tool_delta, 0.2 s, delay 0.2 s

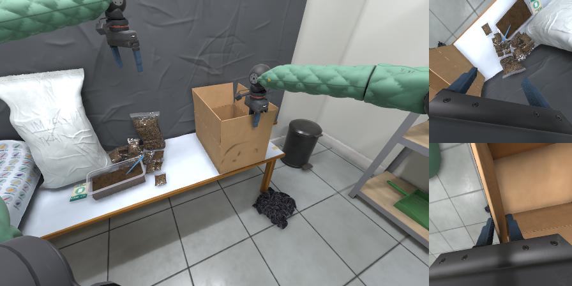R 180 413 698, 0 100 0, -40 0 92, 28. L -336 176 730, -2 100 3, -90 -3 44, 97. Camera 693, 0 61 80, 100 0 0

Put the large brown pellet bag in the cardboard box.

R503493438494500500489 L470539579484491547478
